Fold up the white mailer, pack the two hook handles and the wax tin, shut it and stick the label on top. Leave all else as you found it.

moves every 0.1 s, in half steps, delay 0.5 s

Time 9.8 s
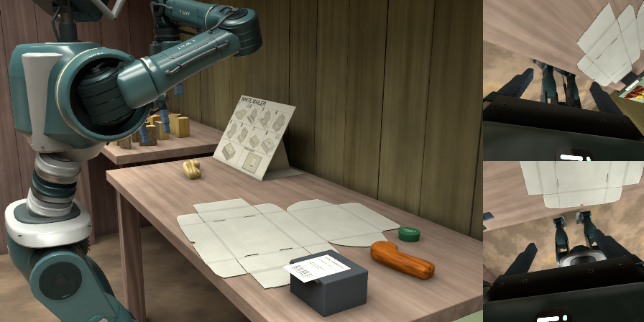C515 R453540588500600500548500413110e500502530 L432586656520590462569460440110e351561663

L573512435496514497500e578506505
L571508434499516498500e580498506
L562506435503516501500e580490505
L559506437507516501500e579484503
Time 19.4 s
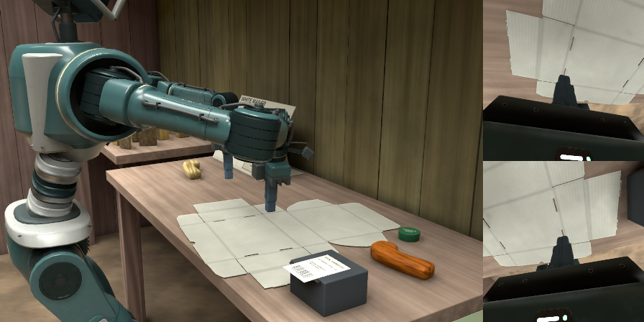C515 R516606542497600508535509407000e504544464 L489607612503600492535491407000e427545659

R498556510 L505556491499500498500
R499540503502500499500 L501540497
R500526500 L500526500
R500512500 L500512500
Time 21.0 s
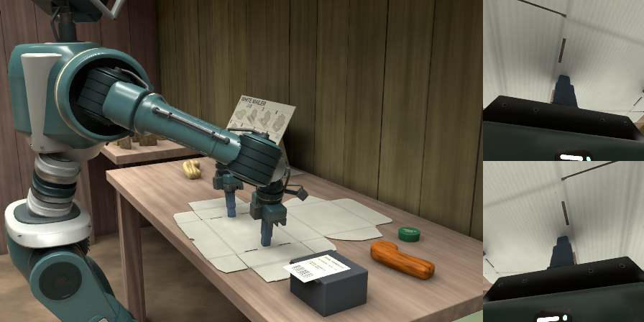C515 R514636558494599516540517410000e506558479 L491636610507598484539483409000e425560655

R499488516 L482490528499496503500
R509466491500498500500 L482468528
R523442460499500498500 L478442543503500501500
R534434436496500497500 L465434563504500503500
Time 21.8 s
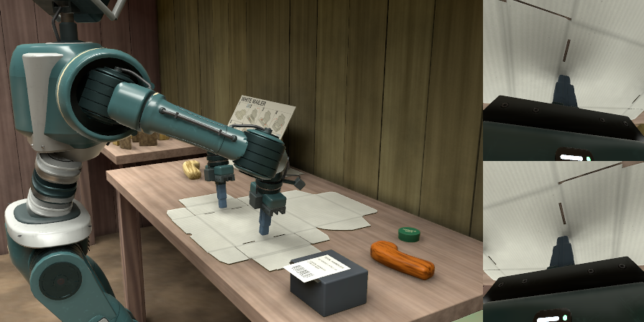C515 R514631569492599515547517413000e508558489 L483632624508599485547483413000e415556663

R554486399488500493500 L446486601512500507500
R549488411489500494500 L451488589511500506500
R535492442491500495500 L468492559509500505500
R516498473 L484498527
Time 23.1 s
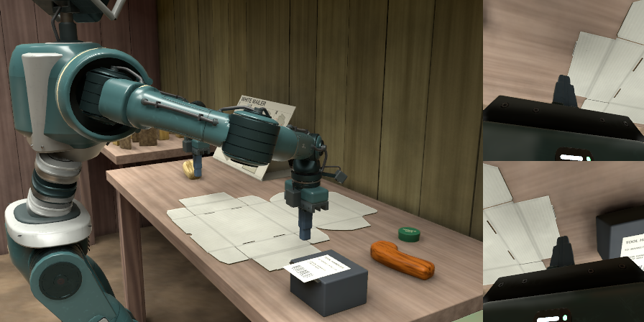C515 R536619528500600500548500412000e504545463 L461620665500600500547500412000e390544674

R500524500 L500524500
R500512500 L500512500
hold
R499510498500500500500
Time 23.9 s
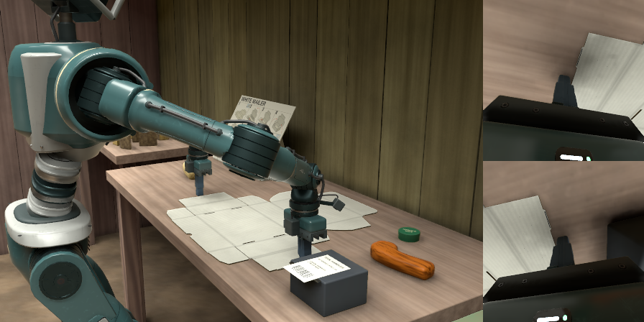C515 R536637528502600496547496412000e504552468 L462637665498600504546504411000e396550671

R491502513 L506502484
R489502519 L509502481500500500500
R491502513 L507502486
hold
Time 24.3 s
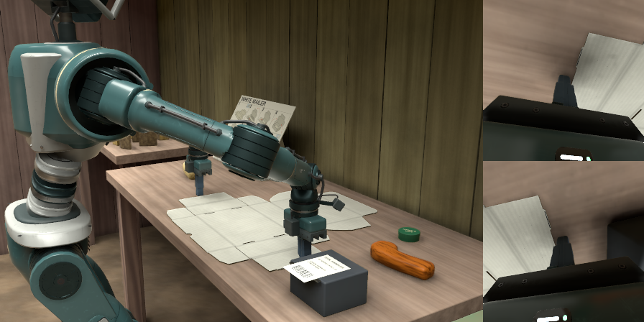C515 R536637528502600497547496412000e504552467 L462637665498600503546504411000e396550671

hold
R494492507504500503500 L503492492495500498500
R493480510506500504500 L504480489494500496500
R493460514509500505500e502480490 L508460485493500494500
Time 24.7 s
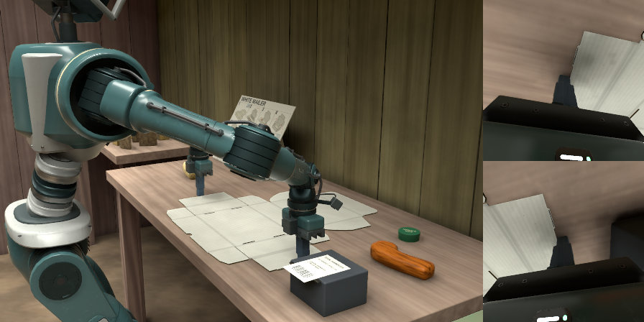C515 R535637530502600496547495412000e504553468 L463637663498600504546505412000e397550671

R490450520e503476492 L512448479494502496500
R486446531506498504500e504482500 L520446471494502496500
R480452538e506488508 L522454461
R476462547e509490515 L526464452
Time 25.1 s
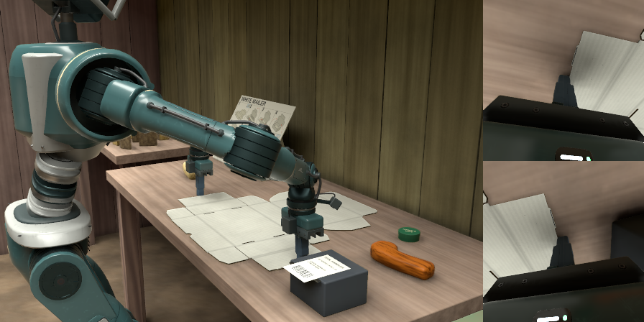C515 R534636529502600495547495412000e504553468 L462637663497600504547505412000e397550671

R470474554 L529474444
R467488557 L531486439
R474498548 L525496451
R500494500 L501494497
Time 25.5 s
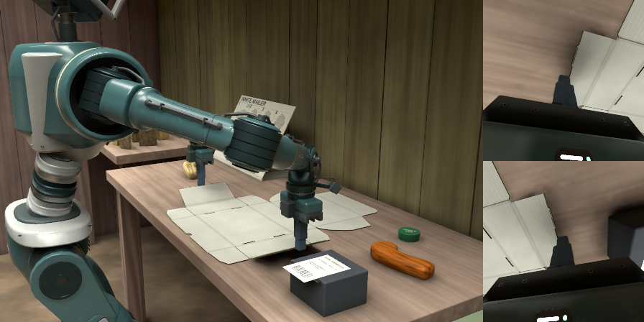C515 R533627532501600498547498412000e505549467 L464627661499600502547502412000e395547672

R524496453 L475496545
R534518436 L465518563
R528538447 L472538553e471502505
R520534466 L481534535
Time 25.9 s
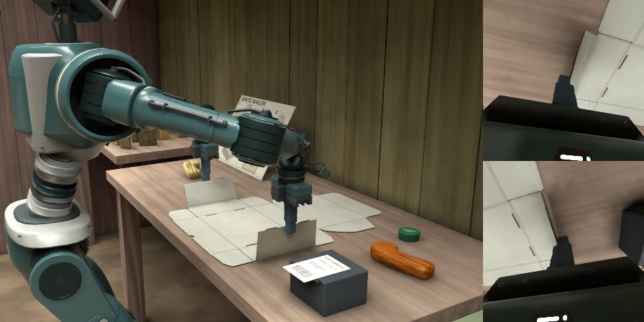C515 R528620543500600499547499412000e507547472 L470621650500600501547501411000e400546671

R510518484 L491518518
L498506505
hold
hold
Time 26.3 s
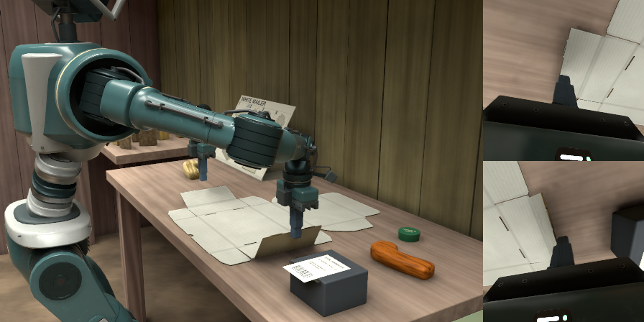C515 R531621536500600500547500412000e505547467 L466621657500600500546500411000e396546672

hold
R532482520 L535482514
R563468545 L573468528
R580472575 L605472526
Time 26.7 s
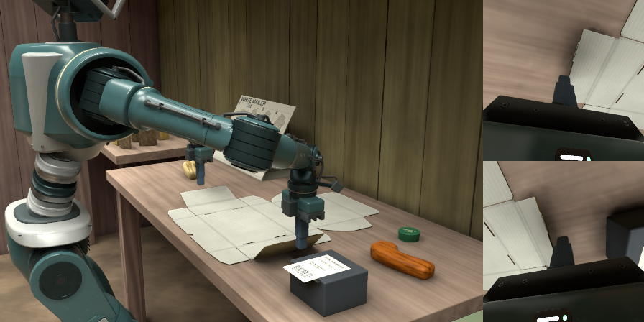C515 R534626531500600500547500412000e504548465 L464626662500600500546500411000e394546673

R572488592e529502613 L617488509
R554506601 L611506488
R534520597 L598520474500500500500
R515520564 L561520476
R505510529 L527510487
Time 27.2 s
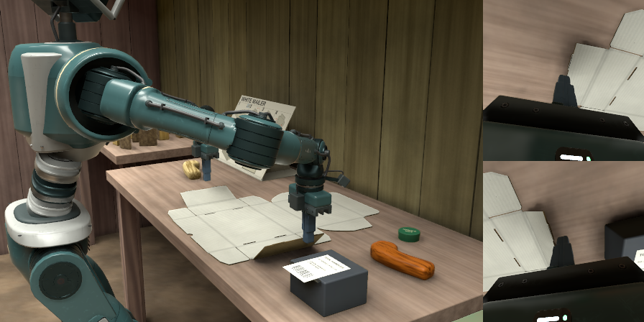C515 R540622536500600500547500412000e507548471 L471623665500600500546500411000e400546671

R502502508
hold
hold
L500502500
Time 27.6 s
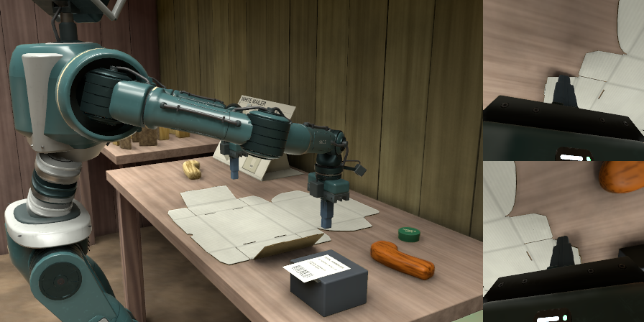C515 R552623555499600500547500412000e511550495 L494623664499600499546500411000e422549661

R500506500 L500506500e504496498
R503532496496502497500 L505532497504500503500e517508483
R504558494494502496500 L512556497506502504500e528524469
R503558496494502496500 L509558496506502504500e523528469
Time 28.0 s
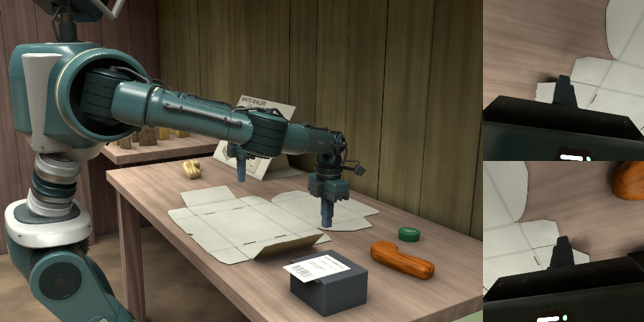C515 R553624559499600500547500412000e511551500 L498624662500600500546500411000e426550658

R504540498 L506540499e514518478
R500524500 L502526499
R499518498 L502516499
L500508500
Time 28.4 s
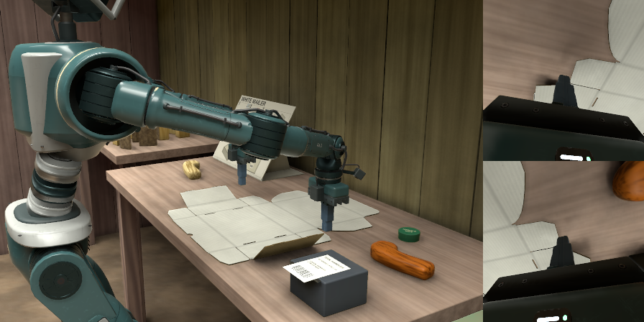C515 R553629559501600498547498412000e510552501 L498629662498600501546502411000e427550657

L500506500
hold
hold
R498504505 L502504495
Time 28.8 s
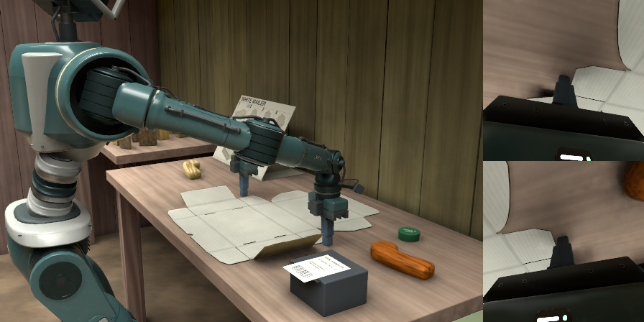C515 R554637558502600496546496411000e509556505 L500637661497600503546504411000e431555651

R496502511 L506502489
R492502517 L508502483
R491502518 L509502482
L506502489
R493502510 L505502491
hold
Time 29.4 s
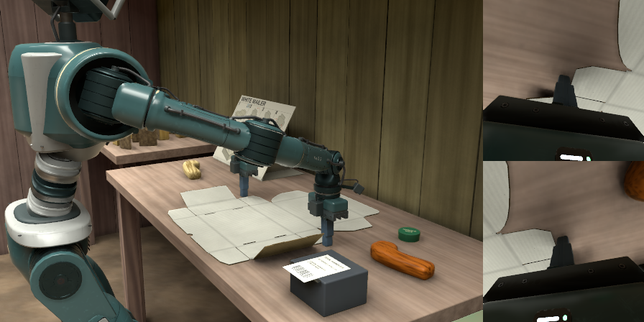C515 R554637558502600496546495411000e508557505 L500637661498600504546505411000e432555651

hold
R493496510 L504498489
R493490510 L504490489
R493472514506500504500 L506472489495502498500
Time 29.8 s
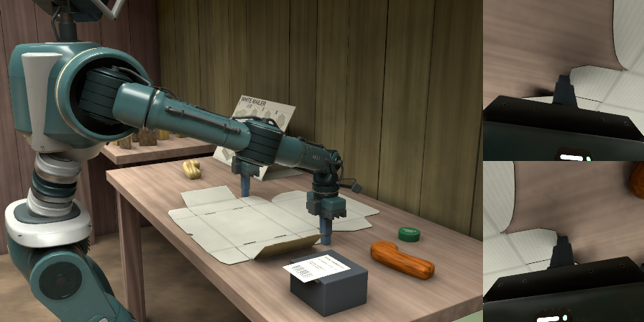C515 R553637560502600495546495411000e508557506 L501637659497600504546505411000e433556650

R492456517509500505500 L508456485491502495500
R489446523 L513448476
R484450527506498504500 L513450472494500496500
R486464526 L514464474
R489484519 L510482480
R498510501504500503500 L501510497495502498500
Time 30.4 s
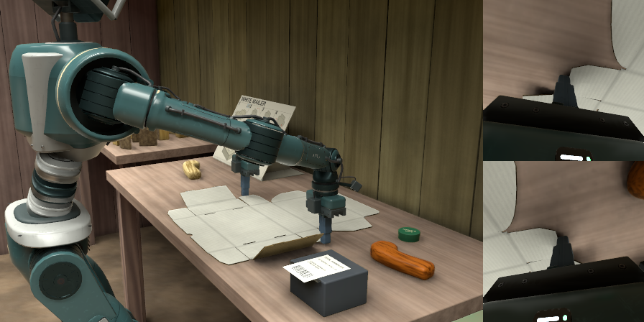C515 R553636560502600495546495411000e509556505 L500636659497600505546506411000e432554651

R507532486506500504500 L492532515494502496500
R512544479508500503500e498514486 L488546521494500496500
R510544480508500503500 L490542520492500497500
R507538488509502505500 L494538511491500495500
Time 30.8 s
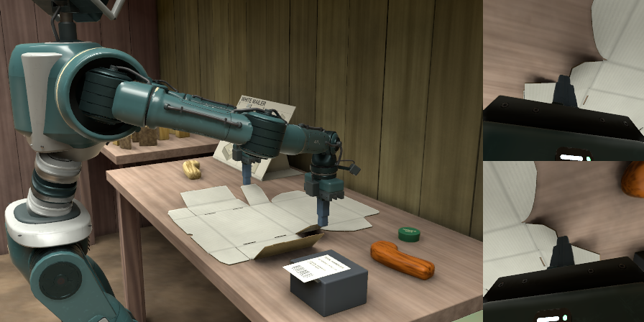C515 R551625563501600499546499411000e510552503 L502626656499600501546502411000e431550654

R502534495509502505500 L499534503491500495500
R499520503506500504500 L502522499494500496500
L500506500
hold
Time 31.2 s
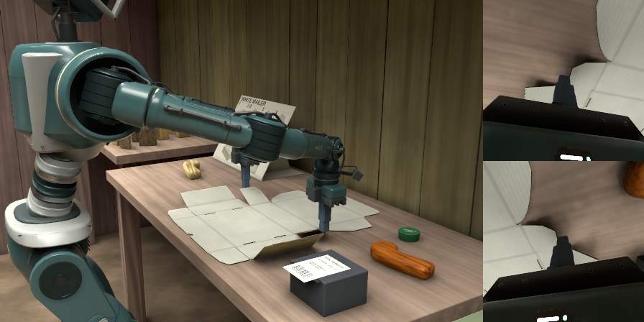C515 R552629561499600502546502411000e510554502 L501630658501600498545498411000e429553654

hold
R495496509508500494500 L506498493499500489500e485494516
R491490518521498488500 L511492486498502477500
R490478520534498484500 L512478483494502463500
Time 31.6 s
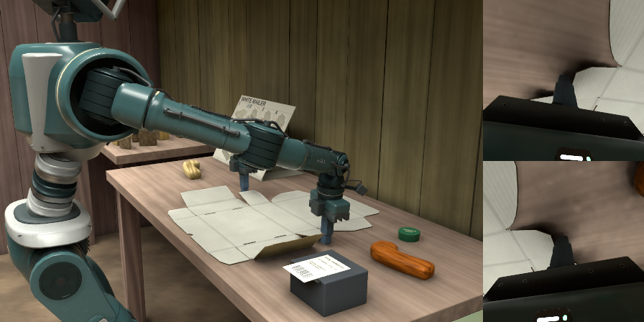C515 R553636560496600507546509411000e509557502 L501636659503600492545492411000e429557653

R489464527547496482500 L518464476489504452500
R481456540549492492500 L523456465480508457500
R475452549542490505500 L528454451471510467500
R474462557525492506500 L532462445480508481500
